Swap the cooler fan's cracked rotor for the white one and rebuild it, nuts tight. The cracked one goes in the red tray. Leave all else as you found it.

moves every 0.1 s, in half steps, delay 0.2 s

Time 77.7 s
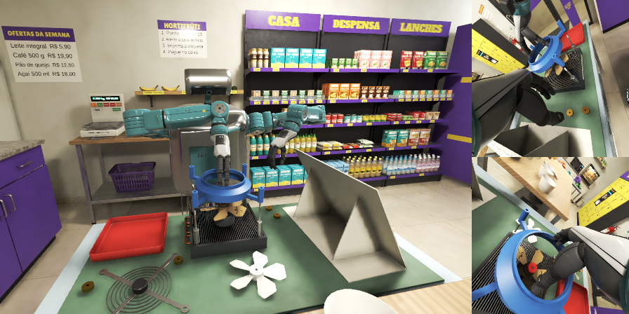C516 R490569438500600503504503400096t513491624i523616619m503615625e416527456 L542573476500600500568500573042t515482624i524425625m507425625e600534551

hold
R497498497
R483498482
R467500462500498500500
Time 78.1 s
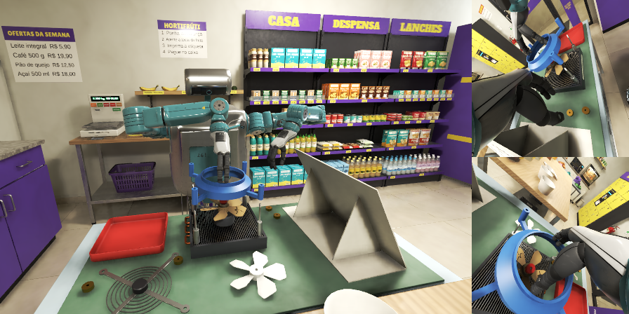C516 R490569438500600503504503400096t513491624i523616619m503615625e416527456 L542573476500600500568500573042t515482624i524425625m507425625e600534551

R451500442
R442498428500496500500
R435498421
R433498420498496500500e442506502
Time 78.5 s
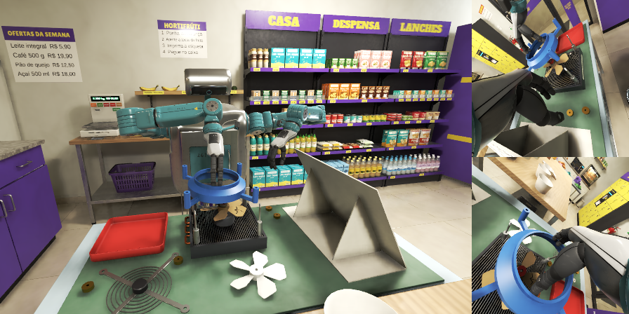C516 R483569429500600503505503400096t513491624i523616619m503615625e407529455 L541573476500600500568500573042t515482624i524425625m507425625e600534551

R433500420498496500500e446504505
R431498420500496500500
R431498420500496500500
R433498420
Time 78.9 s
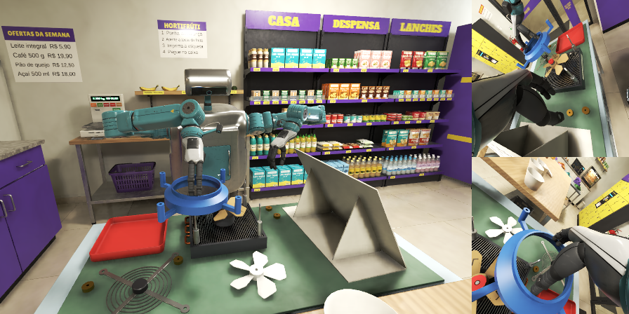C516 R468568411500600503508503400096t513491624i523616619m503615624e395531456 L542573476500600500568500573042t515482624i524425625m507425625e600535551

R433498420498496500500
R433500420
R433508420498496502500
R436518425498496502500
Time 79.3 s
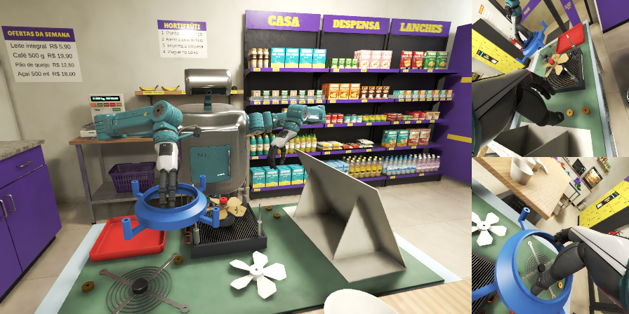C516 R454568394500600503512503401096t513491624i523616619m503615624e390534456 L542573476500600500568500573042t515482624i524425625m507425625e600535551

R446540435498496500500e498518498
R459566450500496500500
R476586470500494500500
R490600488
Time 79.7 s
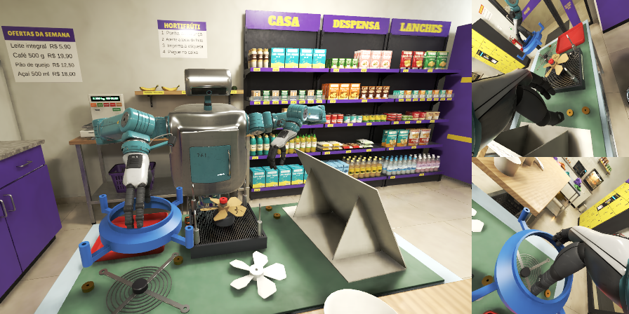C516 R441575379500600503515503401096t513491624i523616619m503615624e390538456 L541573476500600500568500573042t515482624i524425625m507425625e600534551

R497604495498496502500
R500602500498496500500
R502592500498496500500e500538502
R500580500e504530501
